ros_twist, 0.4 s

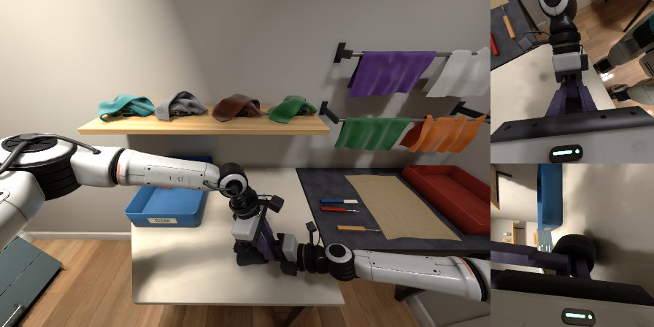R 400 -6 42, 30 85 -43, -15 -40 -90, 8. L 375 -73 98, -15 -39 -91, -94 33 1, 28. Base. Head 0 38. Camera 157 0 576, 79 0 -61, 0 -100 0

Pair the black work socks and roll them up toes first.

right_twist: {linear: {x: 0.000, y: 0.000, z: 0.000}, angular: {x: 0.00, y: 0.00, z: 0.00}}
right_gripper: {position: 0.009}
left_twist: {linear: {x: -0.010, y: -0.028, z: -0.071}, angular: {x: 0.00, y: -0.01, z: -0.01}}
left_gripper: {position: 0.028}
cmd_vel: {linear: {x: 0.000, y: 0.000}, angular: {z: 0.000}}
head: {pan: 0.00, tilt: 0.00}
